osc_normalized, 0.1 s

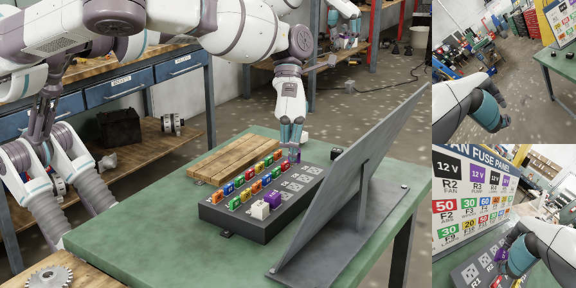R 758 82 120, 0 1 -100, 37 -93 -1, 12, tips 21 34 153, 24 76 155, 9 56 78. L 604 723 219, 1 0 -100, -100 4 -1, 8, tips 21 -38 153, 24 -78 155, 9 -55 92. Base. Camera 1239 -842 620, -55 72 -42, 81 59 -5

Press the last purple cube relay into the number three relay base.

[0.022, -0.039, -0.004, 0.001, 0.001, -0.114, 1.00, 0.000, 0.000, 0.000, 0.000, 0.000, 0.000, 0.000, 0.000, 0.000, 0.000, 0.000, 0.000, 0.000, 0.000, 0.000, 0.87, 0.000, 0.000, 0.000, 0.000, 0.000, 0.000, 0.000, 0.000, 0.000, 0.000, 0.000, 0.000]
